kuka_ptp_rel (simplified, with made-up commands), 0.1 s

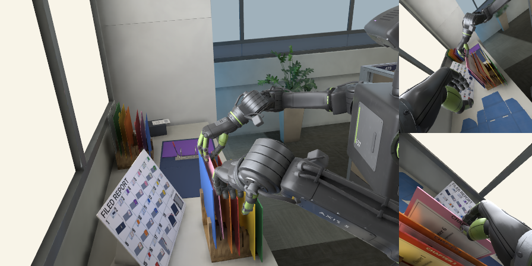R joints 80 34 -71 112 41 -76 58, 543 -51 326, 27 8 -96, 91 29 28, 0, tips 16 42 123, 21 53 125, 4 54 125, -12 55 121, -27 53 108. L joints 96 75 -78 100 130 -69 -45, 442 274 391, 9 -23 -97, -34 91 -25, 29, tips 15 -25 124, 21 -69 125, 4 -69 125, -12 -70 122, -27 -72 109. Torso joints 444. Base. Camera 439 821 775, 14 -91 -38, -99 -12 -7

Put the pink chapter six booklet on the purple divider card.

R: PTP_REL {A1 3.27, A2 -1.64, A3 1.89, A4 -4.58, A5 6.44, A6 -2.27, A7 -4.38}
R: SET_little({little_x -0.1, little_y 1.2, little_z 0.3})
L: PTP_REL {A1 0.02, A2 0.02, A3 0.01, A4 0.06, A5 -0.01, A6 0.01, A7 0.04}
L: GRIP(28.9)
